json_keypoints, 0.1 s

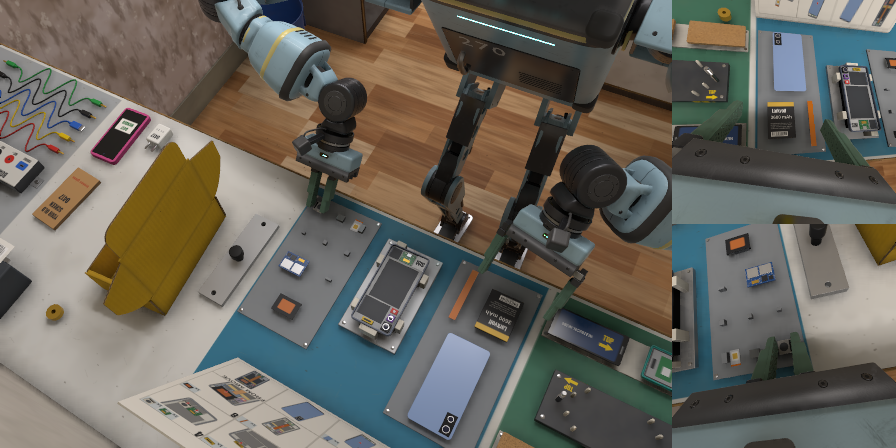R 494 -208 881, 61 -1 -79, -1 -100 0, 19. L 523 189 960, 62 -14 -77, -22 -98 0, 110. Base. Camera 927 204 1836, -37 -33 -87, -50 86 -11
{"right": {"points": [420.6, -207.8, 975.8, 494.1, -188.6, 880.8, 493.9, -228.1, 880.8]}, "left": {"points": [447.7, 206.4, 1052.1, 508.3, 125.8, 960.2, 537.0, 252.6, 959.9]}, "base": [0.0, 0.0, 0.000]}

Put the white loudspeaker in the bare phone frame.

{"right": {"points": [420.7, -206.7, 978.8, 494.4, -189.1, 883.8, 493.6, -227.4, 883.8]}, "left": {"points": [447.7, 206.3, 1052.2, 508.3, 125.6, 960.3, 537.0, 252.4, 960.0]}, "base": [0.0, 0.2, 0.000]}
